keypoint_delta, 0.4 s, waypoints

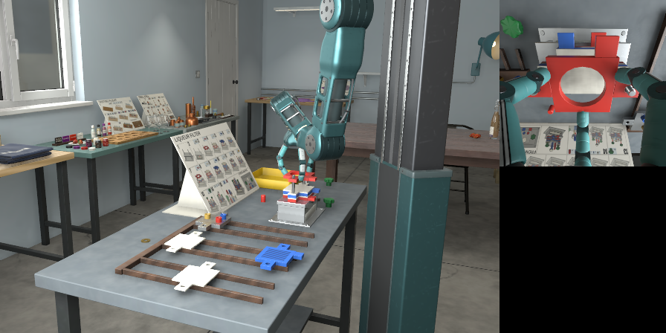R 162 365 1533, 0 100 0, -79 0 -61, 83, tips 0 -55 152, 47 27 152, -34 20 152. Base. Camera 1316, 0 22 98, 100 -1 0

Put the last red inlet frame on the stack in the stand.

R500505500489500491512500508t499524496i464489492m534483485 B500500500
